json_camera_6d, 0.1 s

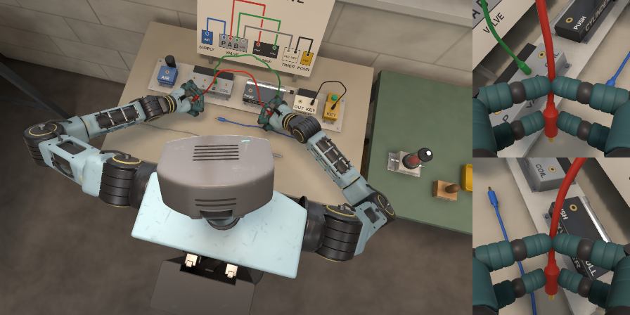R 105 -174 1106, -51 -40 76, 60 -80 -2, 0, tips 19 -7 109, 19 8 109, -19 12 108, -19 -12 108. L -127 -227 1118, 68 -33 66, 38 92 7, 0, tips 19 7 108, 19 -8 108, -19 -12 108, -19 12 108. Base. Camera 1136, 0 -27 -96
{"right": {"position": [0.105, -0.174, 1.106], "rotation": [-0.619, -0.445, -0.647, 0.600, -0.800, -0.023], "gripper": 0.000, "thumb": [0.019, -0.007, 0.109], "index": [0.019, 0.008, 0.109], "middle": [-0.019, 0.012, 0.108], "ring": [-0.019, -0.012, 0.108]}, "left": {"position": [-0.127, -0.227, 1.118], "rotation": [0.626, -0.204, -0.753, 0.379, 0.923, 0.066], "gripper": 0.000, "thumb": [0.019, 0.007, 0.108], "index": [0.019, -0.008, 0.108], "middle": [-0.019, -0.012, 0.108], "ring": [-0.019, 0.012, 0.108]}, "base": [0.000, 0.000, 0.000]}

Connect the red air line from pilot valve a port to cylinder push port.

{"right": {"position": [0.083, -0.210, 1.115], "rotation": [-0.475, -0.450, -0.756, 0.709, -0.705, -0.026], "gripper": 0.000, "thumb": [0.019, 0.001, 0.103], "index": [0.019, -0.003, 0.100], "middle": [-0.019, 0.002, 0.100], "ring": [-0.019, -0.001, 0.100]}, "left": {"position": [-0.126, -0.257, 1.124], "rotation": [0.450, -0.251, -0.857, 0.498, 0.867, 0.008], "gripper": 0.000, "thumb": [0.019, 0.001, 0.103], "index": [0.019, 0.003, 0.100], "middle": [-0.019, -0.002, 0.100], "ring": [-0.019, 0.002, 0.100]}, "base": [0.000, 0.000, 0.000]}
